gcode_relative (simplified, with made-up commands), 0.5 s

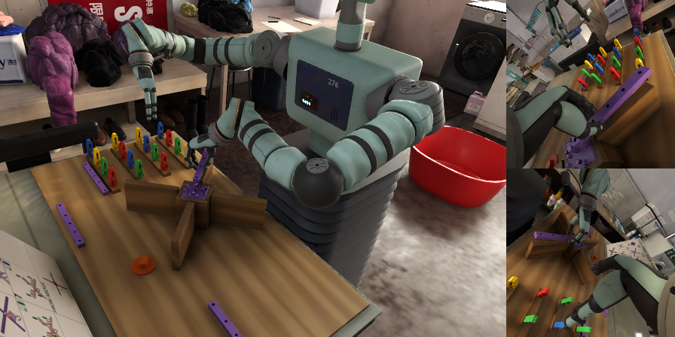R 416 -335 227, 0 0 -100, 35 94 0, 81, tips 13 -10 103, 18 89 104, 3 90 105. L 373 -137 137, -7 -6 -100, -68 73 0, 11, tips 13 -27 104, 18 -51 105, 3 -51 106. Base. Camera 831 577 703, -56 -62 -55, -78 62 9

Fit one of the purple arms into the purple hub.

T2 G91 G1 X1.3 Y2.6 Z-7.2 A-1.6 B-1.7 C0.9 S0.0
